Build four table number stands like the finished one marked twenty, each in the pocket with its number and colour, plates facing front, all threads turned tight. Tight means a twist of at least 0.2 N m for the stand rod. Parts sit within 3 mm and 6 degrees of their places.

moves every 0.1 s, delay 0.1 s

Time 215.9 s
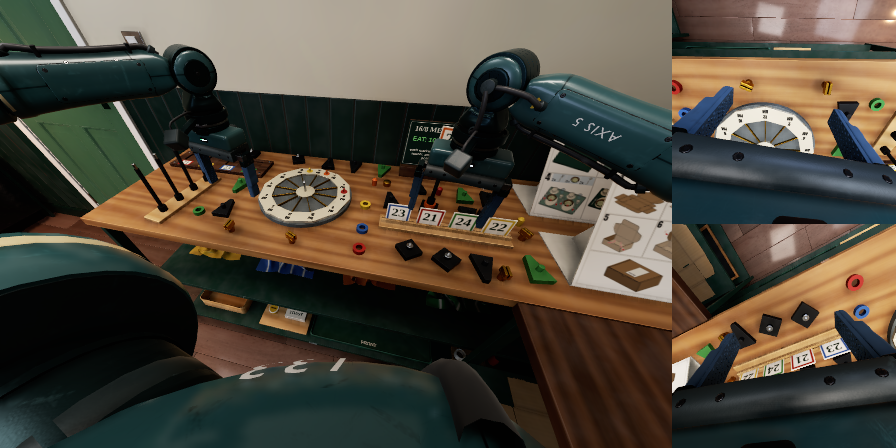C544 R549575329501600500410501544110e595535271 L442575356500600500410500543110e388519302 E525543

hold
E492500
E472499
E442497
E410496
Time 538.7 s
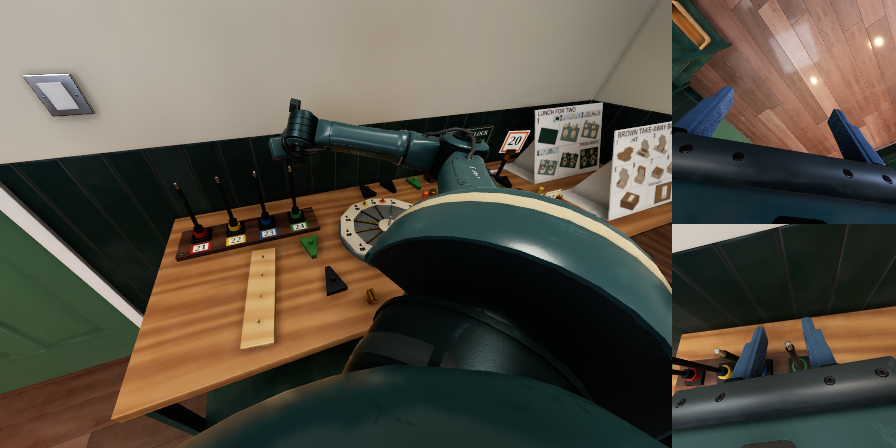C541 R464572406467559574591500540040e555549349 L378577181500600500449500414110e413555123 E447540

hold
R499500500
hold
R500499500 L500499500
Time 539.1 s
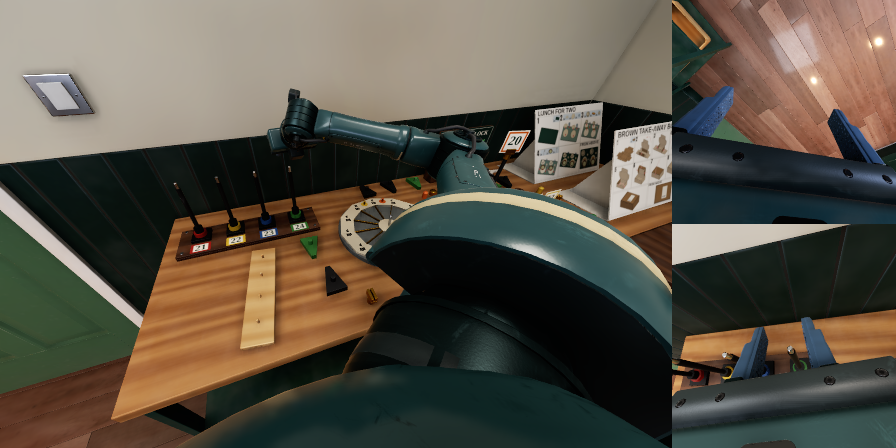C541 R464569406468558574592500540040e554548349 L378577181500600500449500414110e413555123 E447540

R500495500e502493500 L500494500e500494500
R500486500e502484500 L500486500e500486500
R500479500e501480500 L500480500e500481500
R500475500e500479500 L500476500e499478501
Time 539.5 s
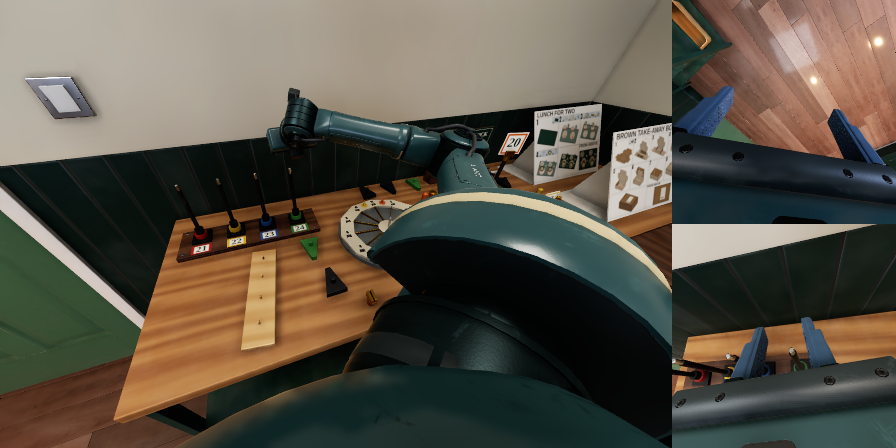C541 R464568406467558574592500540040e554547349 L378576181500600500449500414110e413554123 E447540

R500475500e500478500 L500474500e499476500
R500479500e501479500 L500478500e500479500
R500484500e502480499 L500484500e501482499
R500490500e502484499 L500490500e502486499
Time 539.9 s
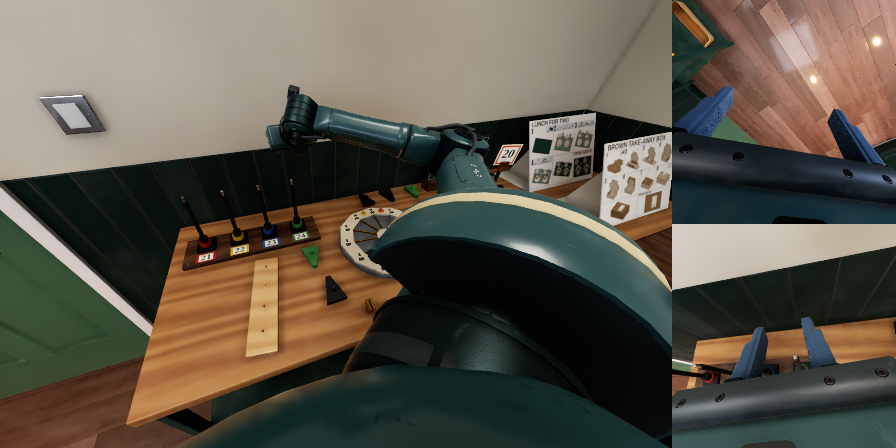C541 R464567406468558574592500540040e554547349 L378575181500600500449500414110e413554123 E447540

hold
L500500500
hold
hold
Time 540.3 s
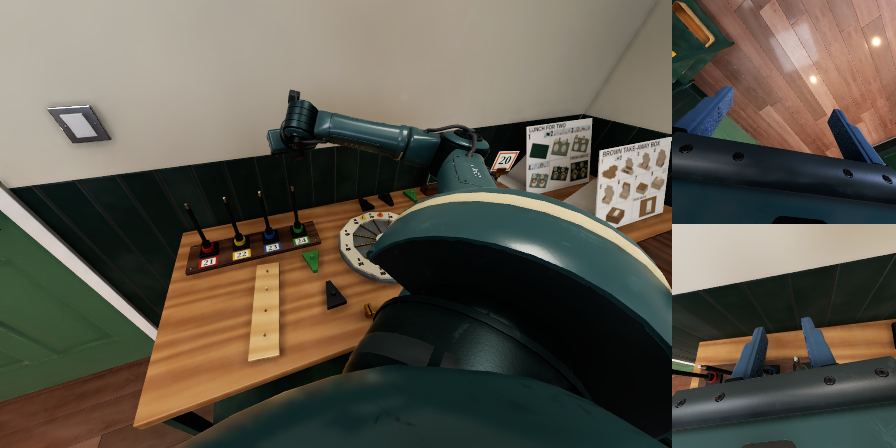C541 R464569406468558574592500540040e555548349 L378577181500600500449500414110e414555123 E447540

hold
B501501500
B504506500
B508512500
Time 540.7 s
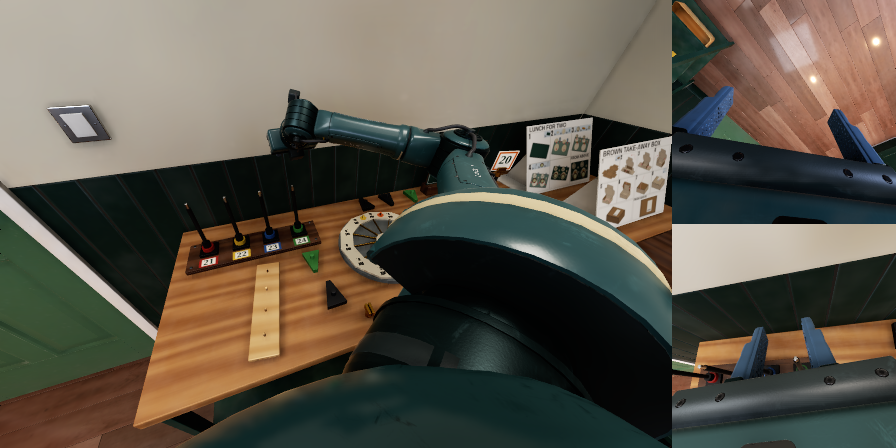C541 R464569406467558574592500540040e555548349 L378577181499600500449500414110e414555123 E447540

B513518499
B516524499
B519528499
B521531500
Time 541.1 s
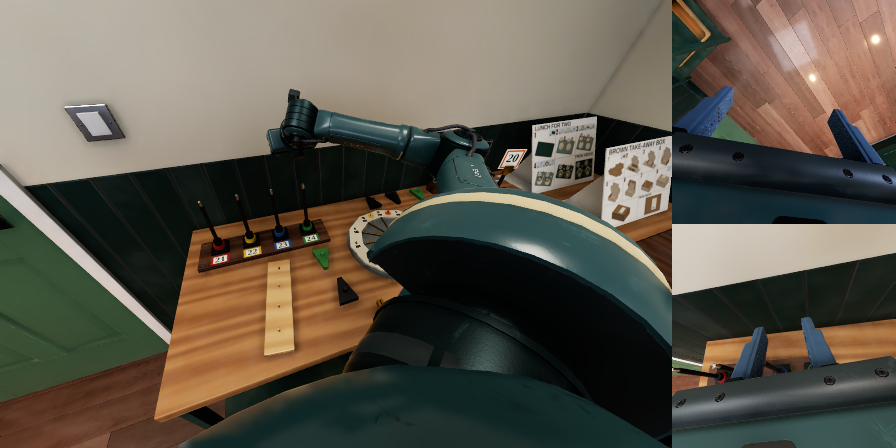C541 R464569406467558574592500540040e556548350 L378577181499600500449500414110e415555123 E447540

B523533499
B524534499
B524534499
B522533499
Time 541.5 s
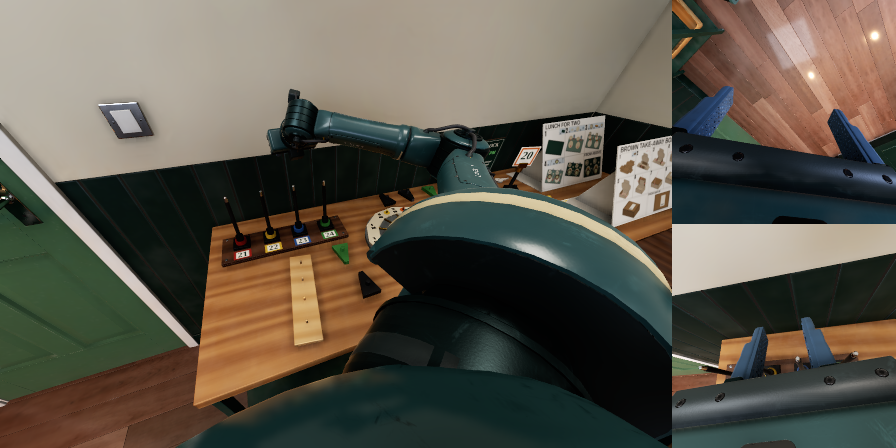C541 R464569406468558574592500540040e557548350 L378577181500600500449500414110e416555124 E447540

B520530499
B517526500
B515521500
B511516500
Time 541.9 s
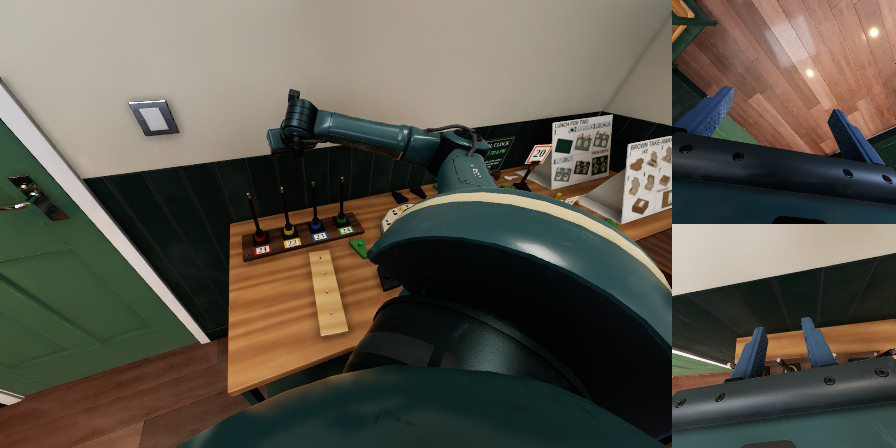C541 R464569406468558574592500540040e556548350 L378577181500600500449500414110e415555124 E447540

B507510499
hold
hold
hold
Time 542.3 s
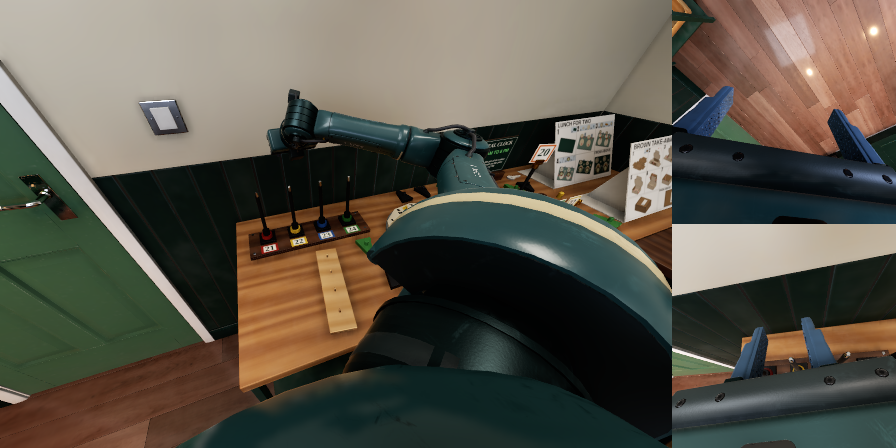C541 R464569406468558574592499540040e555548349 L378577181500600500449500414110e414555123 E447540

hold
R499500500500499500500
hold
hold
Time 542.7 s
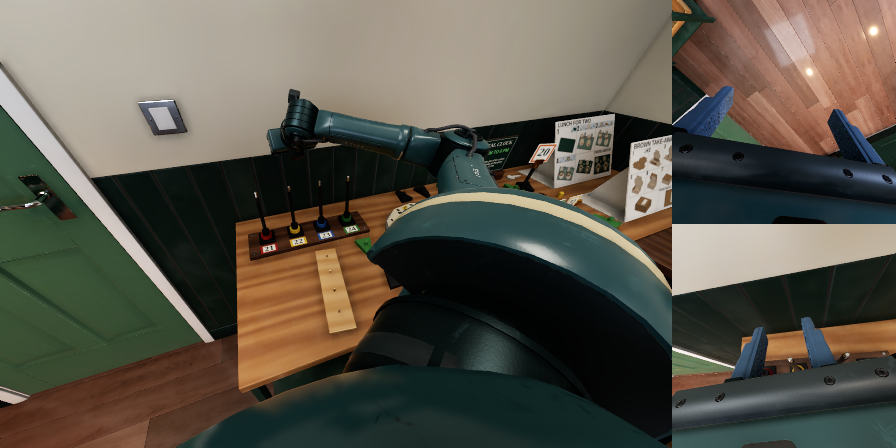C541 R464569406467558574591500541040e555548349 L378577181500600500449500414110e414555123 E447540

hold
hold
R514506495498497499500
R530513490495494497500
R544519485493491496500
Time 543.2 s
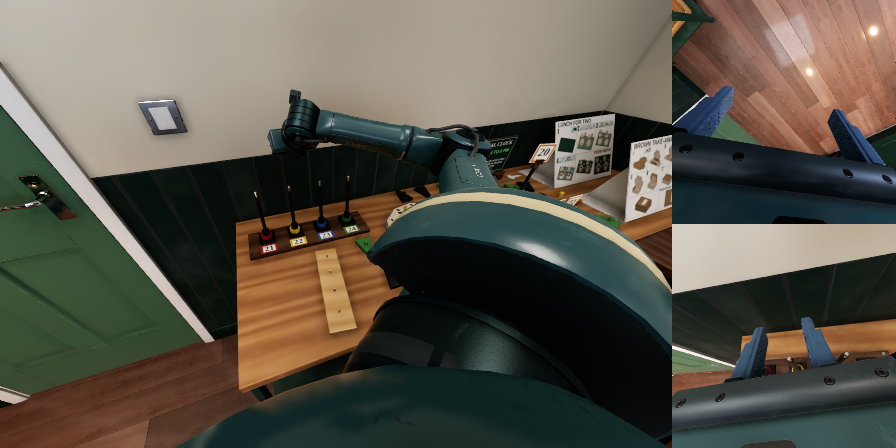C541 R466570405466559573591500543040e558547348 L378577181500600500449500414110e414555123 E447540

R550522482492489496500
R554524481491488495500
R555525481491488494500
R556525480492489493500e537484462
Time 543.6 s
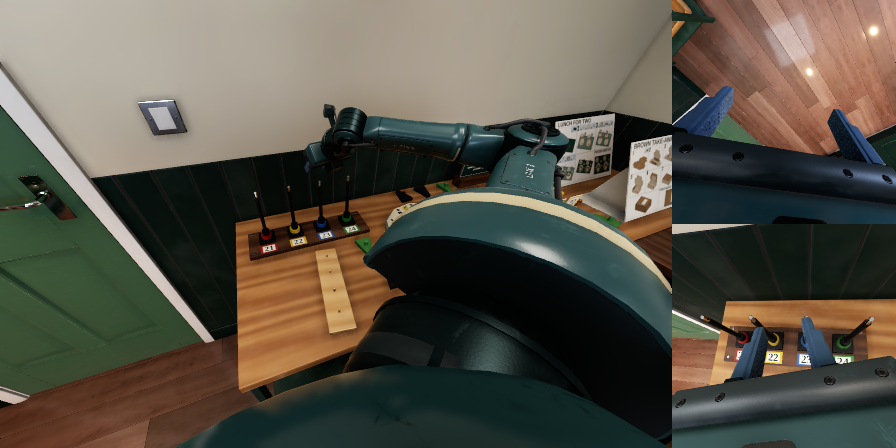C541 R487579398460570560583500556040e578541335 L378577181500600500449500414110e413555123 E447540

R556524480492489493500
R555524481492488493500
R556525481492488492500
R556524481493488492500
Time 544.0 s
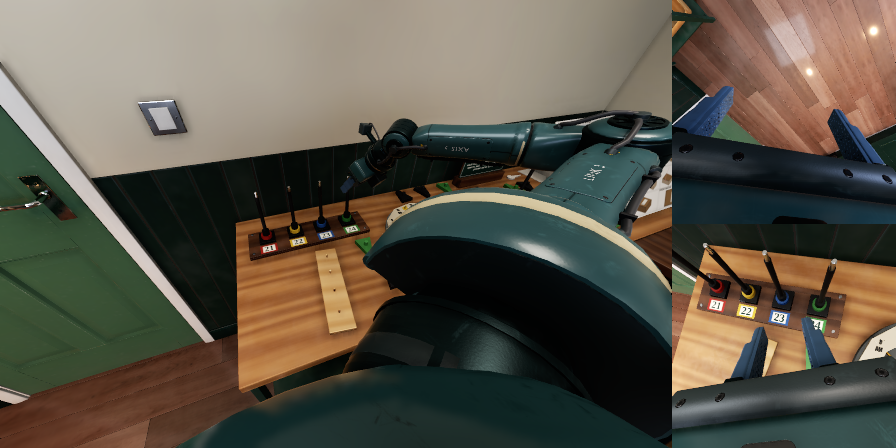C541 R512590389459580543572500569040e592533319 L378577181500600500449500414110e414555123 E447540

R557524481493488492500e515497471
R557524481493488491500e513502474
R556524481494488491500e509501479
R556524481494488491500e508500480
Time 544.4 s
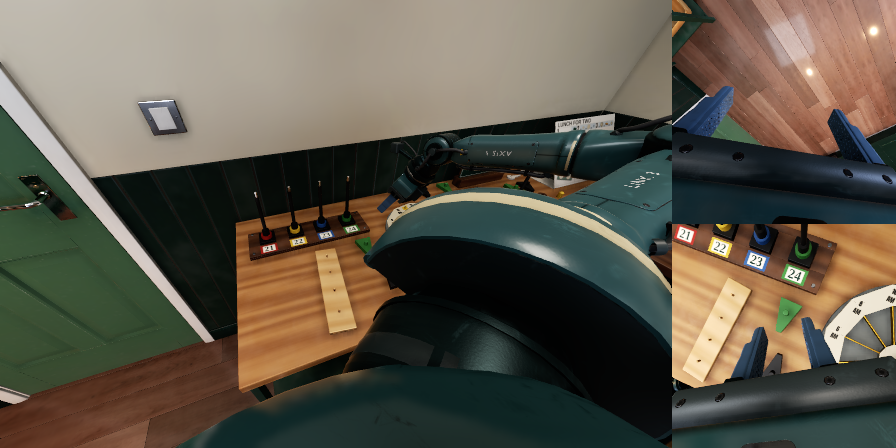C541 R537600380463589527559500581040e599531306 L378577181500600500449500414110e413555123 E447540

R557524481495488490500e506502484
R557523482496489490500
R558523482496489490500
R558523482496488490500
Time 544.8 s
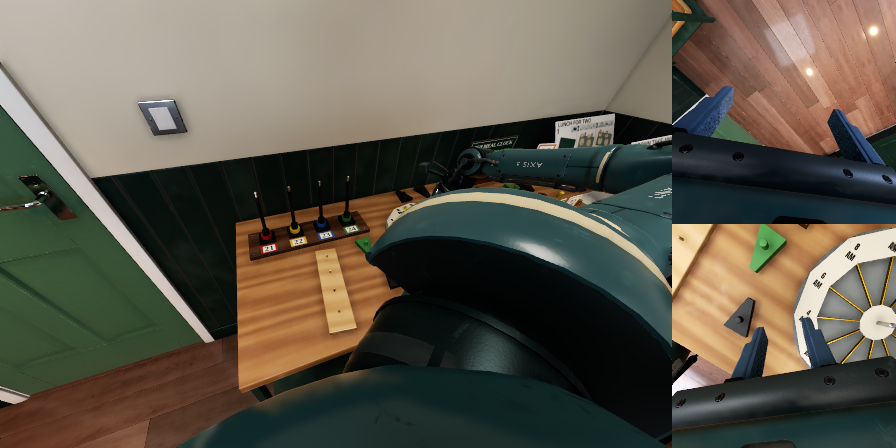C541 R562611371472595515544500590040e602531298 L378577181500600500449500414110e413555123 E447540

R558524482496488490500e502502494
R558523483497489489500e502504495
R558523483497489489500e502505495
R557522483498489490500e502506496
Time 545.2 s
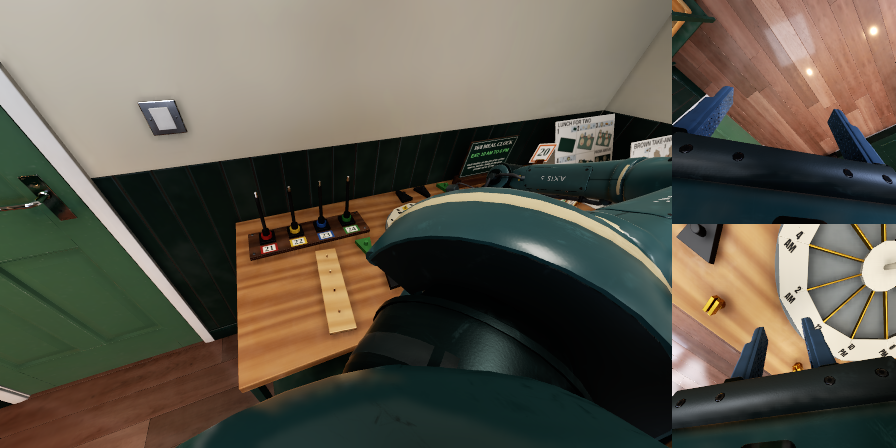C541 R587621363484599505528500596040e603532294 L378577181500600500449500414110e413555123 E447540

R553521484498490490500e501505497
R543516487499492492500e501505499
R529510492499494494500e501505498
R514505496e501504499
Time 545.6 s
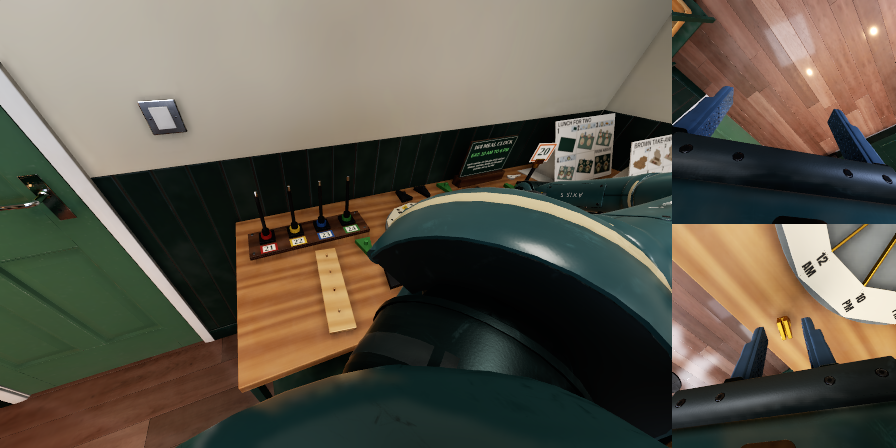C541 R610629356497600500513500599040e603535293 L378577181500600500449500414110e413555123 E447540

R504502499500499499500e500501500
hold
hold
hold
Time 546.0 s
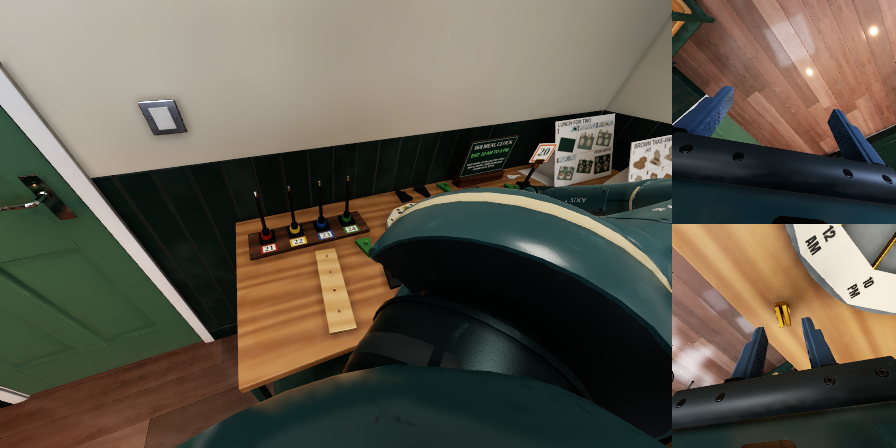C541 R614631355500600500510500599040e604536292 L378577181500600500449500414110e414555123 E447540

R500500500
R499507500500500500491
R498519500
R498526500
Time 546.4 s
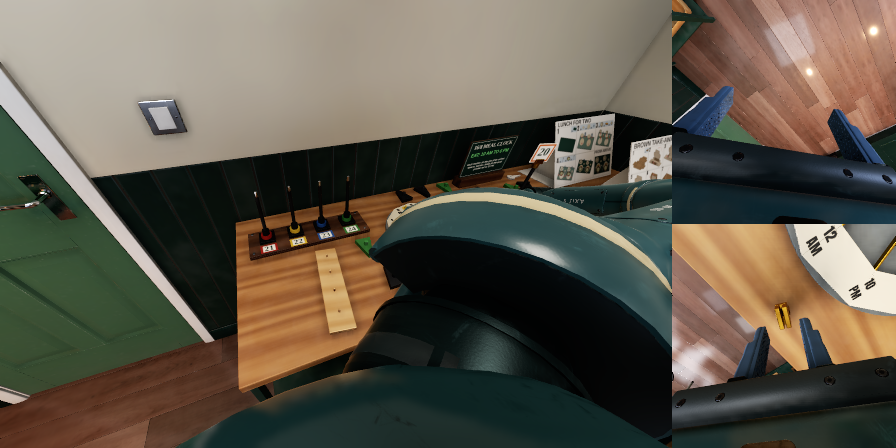C541 R613633355500600500511500599032e604536293 L378577181500600500449500414110e414555123 E447540

R499525500
R499517500
R500507500
hold
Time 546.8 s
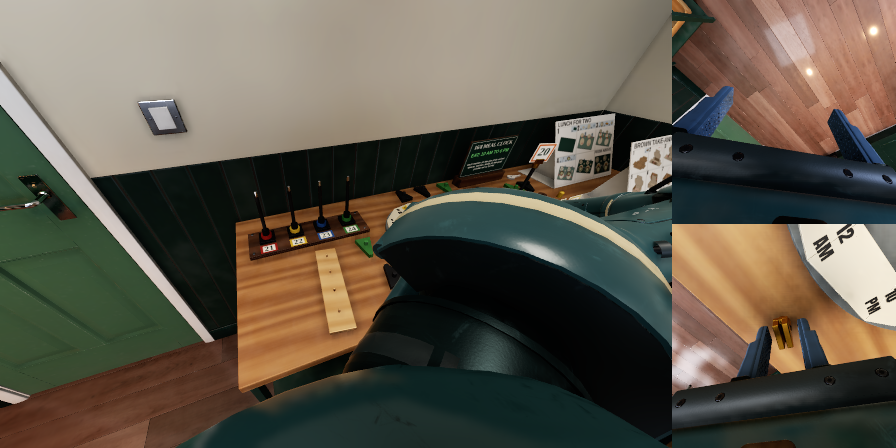C541 R613642355500600500510500599031e603541296 L378577181500600500449500414110e413555123 E447540

R500500500
hold
hold
R500500500500500500469
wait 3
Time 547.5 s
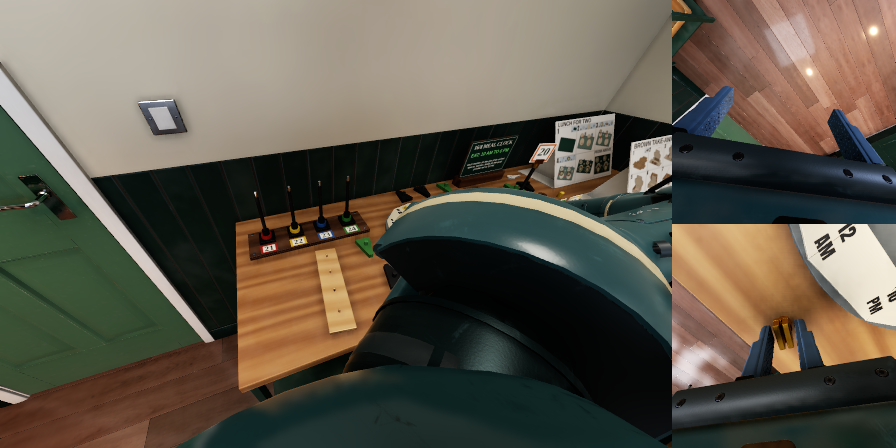C541 R613642355500600500511500599021e603541296 L378577181500600500449500414110e413555123 E447540

hold
hold
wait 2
R500484500
R497467500e502482488
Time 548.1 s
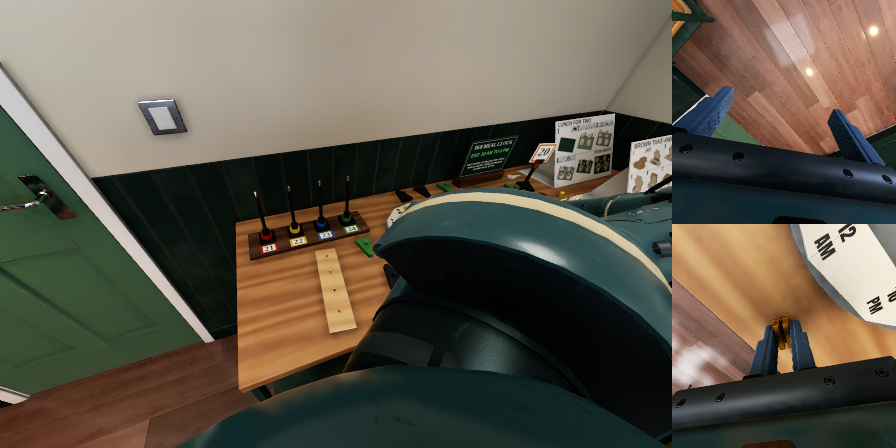C541 R613642355500600500511500599015e603541296 L378577181500600500449500414110e413555123 E447540

R486458503500499500500e501478488
R471458509500498500500
R456468514500497500500
R447479516500496500500
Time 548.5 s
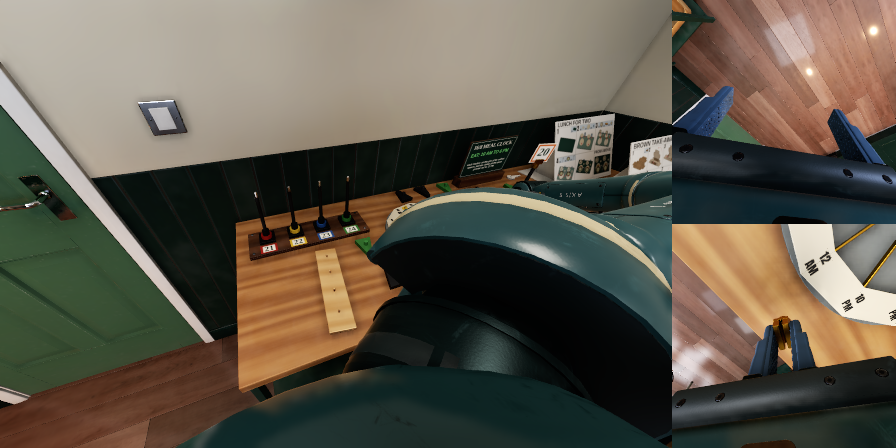C541 R606626357500600500509500600015e603532293 L378577181499600500449500414110e413555123 E447540

R443483517500495500500e493493519
R442483518499494500500e493498521
R443484518500495500500e491500525
R442484518500495501500e490501526
